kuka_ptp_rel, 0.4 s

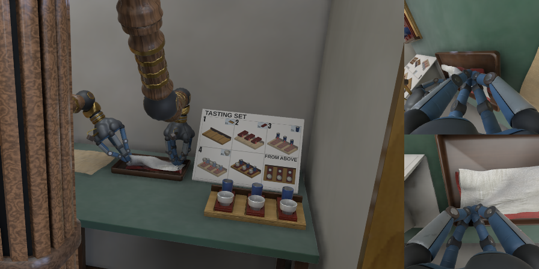R joints 4 30 -10 58 5 -88 -40, 753 -226 28, 0 0 -100, 71 70 0, 0, tips 0 -8 179, 11 0 180, 0 7 181, -11 0 180. L joints -14 15 6 77 37 -85 -48, 647 -29 62, 1 -63 -78, -57 64 -52, 0, tips 0 9 181, 11 3 183, -1 -9 183, -10 1 184. Torso joints 560. Base. Camera -776 -558 617, 95 14 -28, 17 -98 6

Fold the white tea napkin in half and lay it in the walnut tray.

L: PTP_REL {A1 1.70, A2 1.06, A3 -1.36, A4 -0.84, A5 1.87, A6 -0.44, A7 -15.96}
